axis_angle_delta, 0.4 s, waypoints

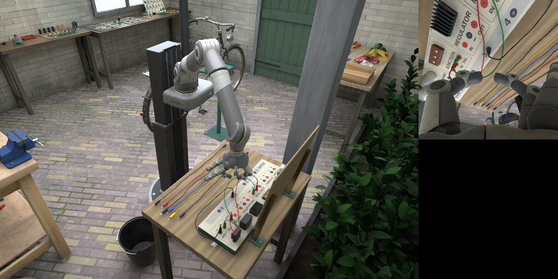R 576 -334 144, -5 10 -99, -90 -44 0, 22, tips 0 -23 158, 30 124 157, 0 21 160, -30 125 157. Base. Camera 973 -1177 1039, -43 68 -59, 84 54 1

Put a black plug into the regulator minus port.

position: -3.9 14.1 -0.9; rotation: 0.55 0.39 -0.74 17.4; thumb: 0.0 0.0 0.0; index: 0.0 0.0 0.1; middle: 0.0 0.0 0.0; ring: 0.0 0.1 0.0
base: 0.0 0.0 0.0
